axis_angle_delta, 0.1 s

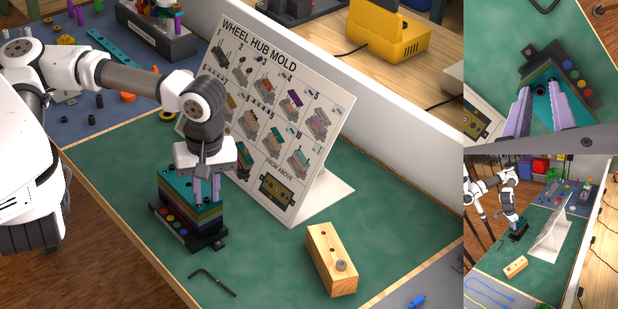R 580 15 994, 0 0 -100, -90 43 0, 22. Base. Camera 55 -748 1861, 47 61 -64, 79 -61 0

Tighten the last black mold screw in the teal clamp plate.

position: 0.0 0.0 0.0; rotation: 0.00 0.00 1.00 27.0
base: 0.0 0.0 0.0
